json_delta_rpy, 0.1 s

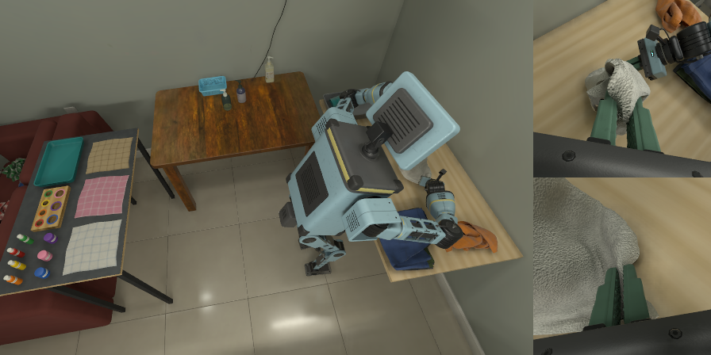R 593 73 840, 42 64 -64, 84 -54 1, 5. L 497 223 1119, 45 -56 -70, -78 -62 0, 11. Base. Camera -400 -651 2207, 6 55 -83, 99 -16 -4

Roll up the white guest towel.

{"right": {"position": {"x": 1.1, "y": -0.2, "z": 7.5}, "rotation": {"roll": -0.3, "pitch": 0.4, "yaw": 0.0}, "grip": 0.04}, "left": {"position": {"x": -1.8, "y": 3.3, "z": -1.3}, "rotation": {"roll": -0.4, "pitch": -0.3, "yaw": -0.5}, "grip": 0.05}}
